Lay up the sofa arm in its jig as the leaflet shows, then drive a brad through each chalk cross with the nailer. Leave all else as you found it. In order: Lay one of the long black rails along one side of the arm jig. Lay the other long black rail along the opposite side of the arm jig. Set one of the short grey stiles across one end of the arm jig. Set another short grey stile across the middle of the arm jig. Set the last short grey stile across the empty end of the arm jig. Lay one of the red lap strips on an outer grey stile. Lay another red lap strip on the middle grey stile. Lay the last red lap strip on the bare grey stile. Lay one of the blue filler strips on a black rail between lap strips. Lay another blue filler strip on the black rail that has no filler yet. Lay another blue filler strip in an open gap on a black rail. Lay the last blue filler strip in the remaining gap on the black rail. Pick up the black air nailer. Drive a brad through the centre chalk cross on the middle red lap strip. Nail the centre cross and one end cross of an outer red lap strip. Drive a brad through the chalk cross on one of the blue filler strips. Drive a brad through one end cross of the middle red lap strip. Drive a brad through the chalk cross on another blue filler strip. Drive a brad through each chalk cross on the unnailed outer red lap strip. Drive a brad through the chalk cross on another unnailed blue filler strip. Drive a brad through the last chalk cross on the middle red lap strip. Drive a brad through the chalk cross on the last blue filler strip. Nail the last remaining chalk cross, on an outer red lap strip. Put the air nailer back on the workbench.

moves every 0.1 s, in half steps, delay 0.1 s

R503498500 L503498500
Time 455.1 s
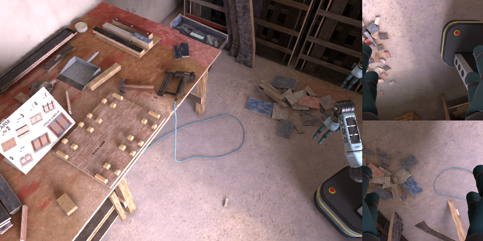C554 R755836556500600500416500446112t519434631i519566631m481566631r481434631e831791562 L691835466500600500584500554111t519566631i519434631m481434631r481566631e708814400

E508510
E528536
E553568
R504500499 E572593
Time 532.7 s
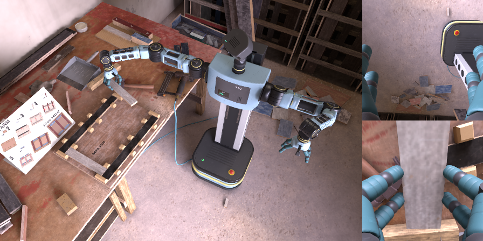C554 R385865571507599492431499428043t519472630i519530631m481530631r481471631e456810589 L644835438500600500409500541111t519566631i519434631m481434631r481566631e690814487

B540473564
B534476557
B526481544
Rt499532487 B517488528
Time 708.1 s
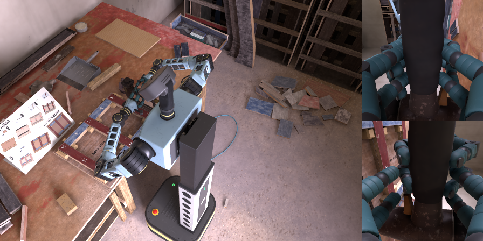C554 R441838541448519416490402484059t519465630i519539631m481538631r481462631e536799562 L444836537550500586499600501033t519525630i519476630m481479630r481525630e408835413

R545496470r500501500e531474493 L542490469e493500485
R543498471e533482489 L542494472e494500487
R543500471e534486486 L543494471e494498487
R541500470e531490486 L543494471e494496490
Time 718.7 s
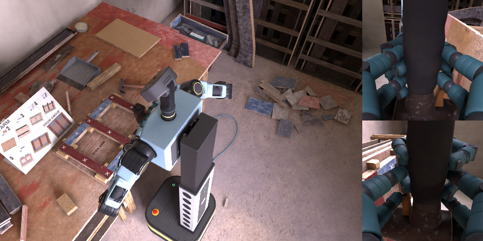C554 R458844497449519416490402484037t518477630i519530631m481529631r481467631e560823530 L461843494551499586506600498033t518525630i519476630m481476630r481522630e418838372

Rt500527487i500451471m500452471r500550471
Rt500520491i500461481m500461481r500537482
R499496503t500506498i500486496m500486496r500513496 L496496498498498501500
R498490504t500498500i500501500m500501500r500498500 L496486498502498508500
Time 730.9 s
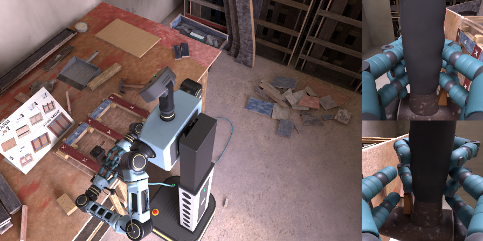C554 R413840426449519416490402483058t518464631i519538631m481537631r481462631e507852505 L416838422550498587501600501032t519525630i519476630m481478630r481525630e457824343

hold
hold
hold
hold
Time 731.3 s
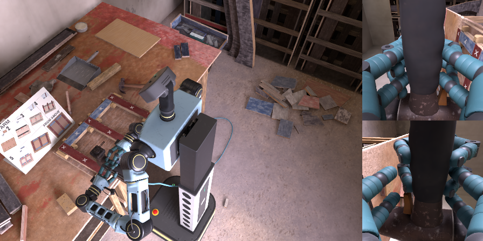C554 R413840426449519416490402483058t518464631i519538631m481537631r481462631e507852505 L416838422550498587501600501032t519525630i519476630m481478630r481525630e457824343

R503508501 L504504502500500500500
R503516501 L504512502
R503518501 L504518502498498497500
R504514500 L504518502495498491500
R504512500 L504516502493500488500
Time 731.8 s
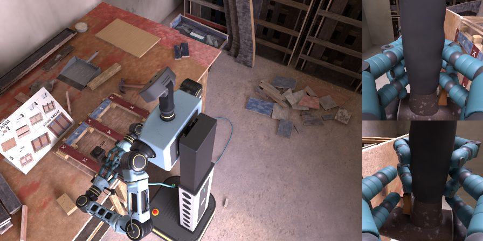C554 R413843426449519416490402483058t518464631i519538631m481537631r481462631e508852505 L416841422550498587503600501032t519525630i519476630m481478630r481524630e457824343

R504510500 L503518501492500486500
L503514501493500488500t500466484i500545472r500452467
R503504501
Lr500454468
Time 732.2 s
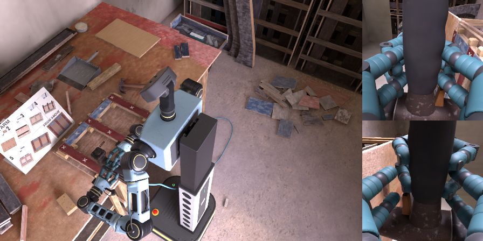C554 R414844426449519416490402483058t518464631i519538631m481537631r481462631e508852505 L417842422549498587508600498032t518525630i519476630m481476630r481522630e457825343

R501500502t500506500i500494500m500494500r500506500
Rt500512500i500488500m500488500r500512500
Rt500512500i500488500m500488500r500512500
Rt500503500m500492500r500504500
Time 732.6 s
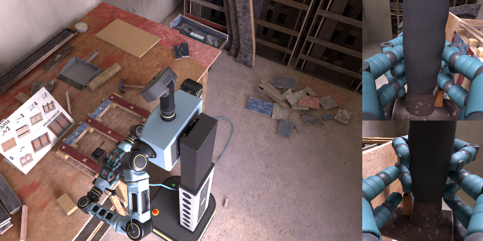C554 R414844425449519416490402483045t518472631i519532631m481531631r481468631e508852505 L417843422549498587508600498032t518525630i519476630m481476630r481522630e457825343

Rt500504499i500487497m500487498r500514497
Rt500516494i500468488m500469489r500534488
Rt500528487i500453474m500453475r500550474
Rt500527486i500451470m500451470r500551470 L497504502
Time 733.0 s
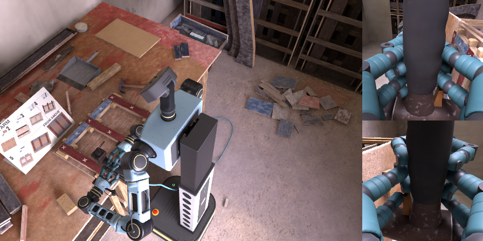C554 R414844425449519416490402484034t518479629i519528631m481528631r481472631e508852505 L417843422549498587507600499032t518525630i519476630m481476630r481522630e457825343

Rt500520491i500460481m500461481r500537482 L497502502494500494500
R499496506t500506498i500485496m500485496r500513496 L497494502498500501500r500454469
R499490506t500498501i500501500m500501500r500498500 L498484501501500506500
R499478506t500496501i500503500m500503500r500496500 L498470501505500509500
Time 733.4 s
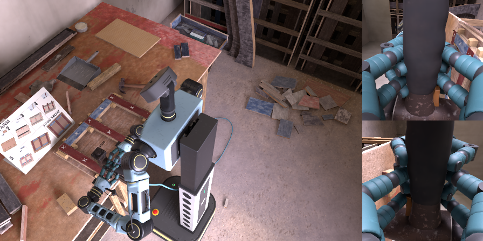C554 R414844425449519416490402484034t518479628i519529631m481528631r481471631e508852505 L417842422549498587506600499032t518525630i519476630m481476630r481523630e457825343

R497468507t500494501i500504500m500504500r500498500 L498460501505500509500
R488466512t500487501i500508500m500509500r500494500 L489460509e485494495
R475470520t500488501i500509500m500508500r500494500 L474464518
R445482536i500504500m500504500e450492507 L446476538
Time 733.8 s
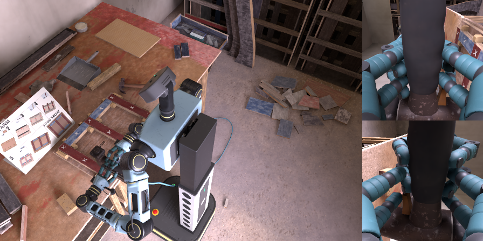C554 R412839427449519416490402484051t518469630i519536631m481535631r481464631e505852505 L415837423549498587502600501032t519525630i519476630m481478630r481524630e455824343

R416492554t500496501i500499500r500499500e431486514 L416486554
R397496566i500498500m500499500r500502500e419480517 L397490566
R389498571e415474519 L386492570
R390496572e413468516 L387492572
